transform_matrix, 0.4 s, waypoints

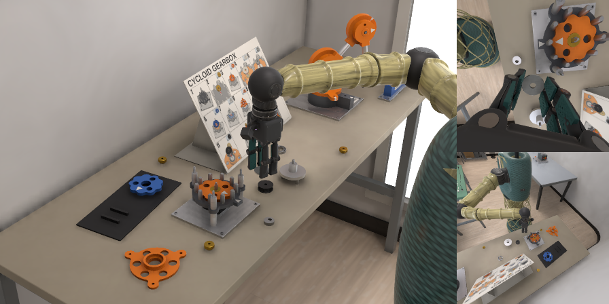R 656 -171 993, -1 0 -100, 94 -35 -1, 38. Base. Camera -121 1034 1888, 51 -69 -51, -80 -60 1
matrix: 0.346 0.938 -0.006 0.656 0.938 -0.346 0.003 -0.171 0.001 -0.006 -1.000 0.993; gripper: 0.038
base: 0.000 0.000 0.000

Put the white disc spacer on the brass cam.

matrix: 0.707 0.707 0.000 0.730 0.707 -0.707 -0.003 -0.107 -0.002 0.002 -1.000 0.998; gripper: 0.029
